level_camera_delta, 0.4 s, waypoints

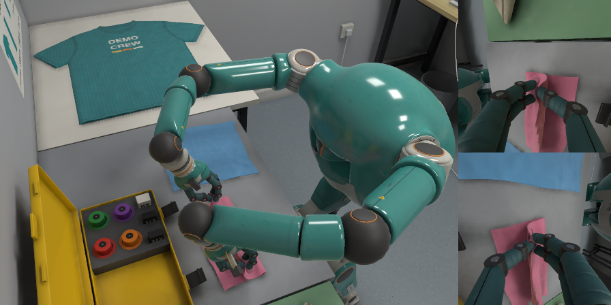R -48 844 702, 41 90 15, 85 -44 30, 0, tips 0 -9 146, 12 4 146, -12 4 148. L 35 843 502, 41 90 16, -84 44 -31, 0, tips 0 11 146, 12 -4 147, -12 -3 146. Base. Camera 1689, 0 70 72, 100 0 0

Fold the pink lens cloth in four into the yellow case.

R490523496502500493500t500519490i500487494m500484492 L490523496502500493500t500482491i500515492m500512494
